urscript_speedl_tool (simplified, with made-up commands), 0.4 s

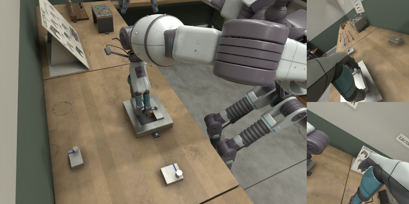R -35 362 910, 0 100 0, -98 0 -19, 119, tips 21 -14 152, 30 130 154, 6 130 155. L -20 596 564, -1 100 2, -40 -2 92, 69, tips 21 -14 153, 34 -104 155, 9 -104 155. Base. Camera 1559, 5 72 69, 100 -7 0

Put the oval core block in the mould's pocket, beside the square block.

right: speedl(in_tool([0.000, 0.000, 0.000, 0.00, 0.00, 0.00]), a=5)
right: rq_move(0)
right: set_thumb([0.000, 0.000, 0.000])
right: set_index([0.000, 0.000, 0.000])
right: set_middle([0.000, 0.000, 0.000])
left: speedl(in_tool([-0.004, -0.005, 0.019, 0.04, -0.05, -0.02]), a=5)
left: rq_move(138)
left: set_thumb([0.004, -0.001, 0.000])
left: set_index([0.000, 0.000, 0.000])
left: set_middle([0.000, 0.000, 0.000])
set_base([0.000, 0.000, 0.000])
